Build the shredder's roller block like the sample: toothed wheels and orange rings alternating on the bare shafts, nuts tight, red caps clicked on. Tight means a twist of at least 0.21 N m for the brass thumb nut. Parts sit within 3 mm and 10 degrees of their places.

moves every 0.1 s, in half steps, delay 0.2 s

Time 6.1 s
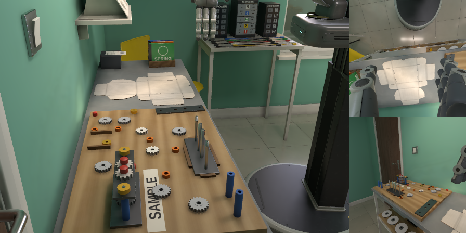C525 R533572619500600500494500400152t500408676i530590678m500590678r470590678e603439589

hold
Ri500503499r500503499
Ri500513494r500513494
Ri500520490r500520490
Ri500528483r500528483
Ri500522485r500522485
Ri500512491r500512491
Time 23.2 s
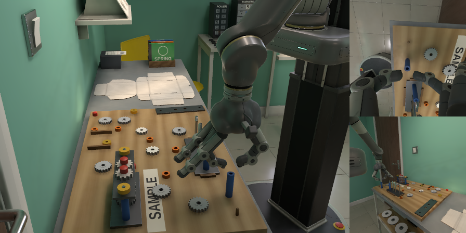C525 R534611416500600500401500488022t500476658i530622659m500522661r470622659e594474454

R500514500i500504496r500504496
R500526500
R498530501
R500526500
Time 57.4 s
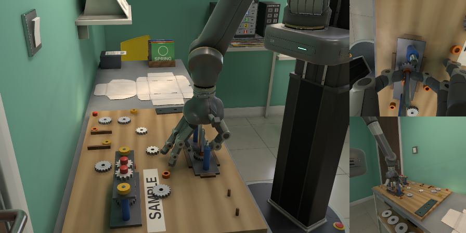C525 R520627457500600500402500479013t500480658i530596675m500516660r470607671e568472465

Rt500497500m500502500
R498496501t500496500m500504500r500502499
R498484501t500490501i500511495m500510500r500510494e515490498
R500466500t500484501i500522489m500517500r500513491
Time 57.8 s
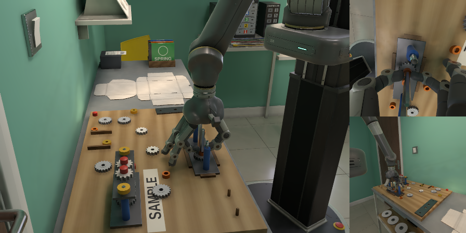C525 R520627457500600500402500479014t500479658i530594676m500517660r470603673e568471465

R502438499i500520489r500509494
R500418500t500491500i500516489r500512491
R497412504500502500500t500496500i500509492
R491420509500504500500i500511490r500506495
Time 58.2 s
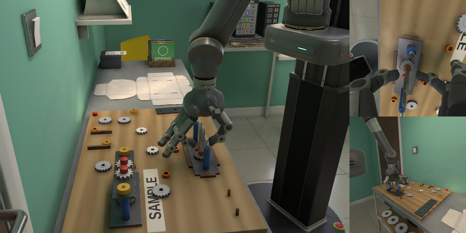C525 R520619457500600500402500479041t500467659i530614666m500531661r470613667e573466467

R472442527502514499500r500505496
R449466549502526499500i500509492r500504496
R432488563502532499500i500508493
R426502568502536499500i500505496r500504496e453522501
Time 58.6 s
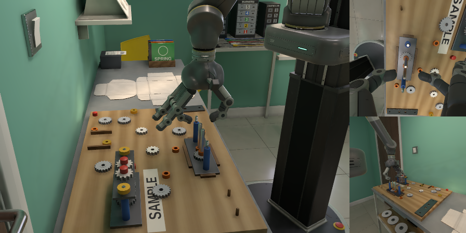C525 R517602460500600499401500484049t500462659i530619662m500535661r470621660e579457473

R425514571500536500500i500503497r500503497e447530500
R425520571500536500500
R426524573500538500500
R426526573500538500500r500503497
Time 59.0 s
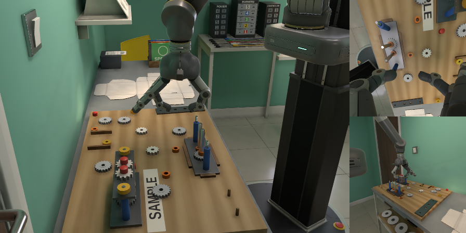C525 R502601474500600500401500510049t500462659i530625657m500535661r470621661e570461474

R427528570499536503500
R427530570499534503500r500503497
R429532569501536502500r500503497
R429534569501536502500r500506494e439558513
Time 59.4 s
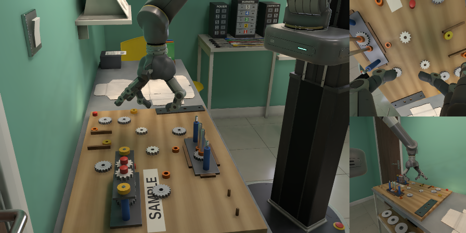C525 R485607490501600500408501538049t500462659i530625656m500535661r470619662e555470477

R429538567499534503500i500499501e439562518
R430540568499534503500
R434542566501534502500
R437540560501530502500
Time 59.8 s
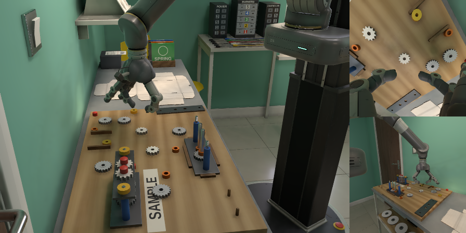C525 R469615505501600500421500562049t500462659i530625656m500535661r470618663e541483481

R453536542499522503500
R472528527499514503500
R488514511
R497504502
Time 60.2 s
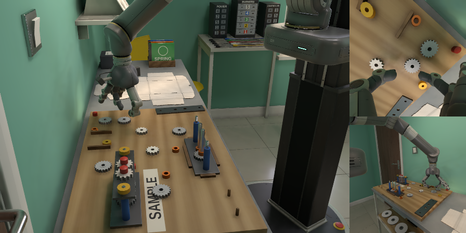C525 R456624518501600500437500578049t500462659i530624657m500535661r470619662e529496488

R500500500500500500500
hold
hold
R502514499
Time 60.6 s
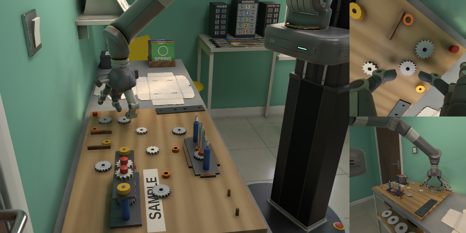C525 R455626520500600500439500580049t500462659i530624657m500535661r470619662e528499489

R501526497
R499530498
R497526499
R500516500
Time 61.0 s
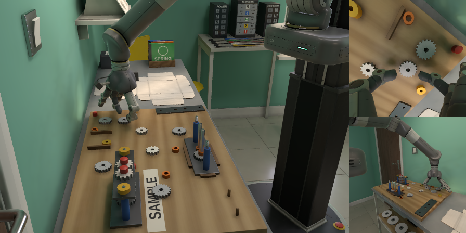C525 R455629520501600500439500579049t500462659i530624657m500535661r470619662e527501489

hold
hold
Rt500504499m500496499
Rt500505499m500495499
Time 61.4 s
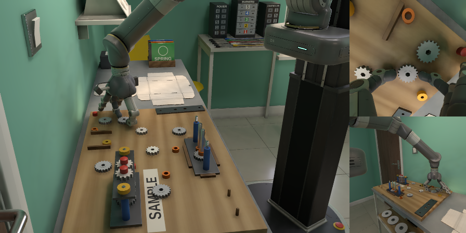C525 R455633520501600500439500580049t500462659i530624657m500535661r470619662e526503489

hold
Rm500495500
Rt500499500m500497499r500505495
Rt500501500i500496504m500495498r500503497
Rt500503499i500494505m500493498r500502499
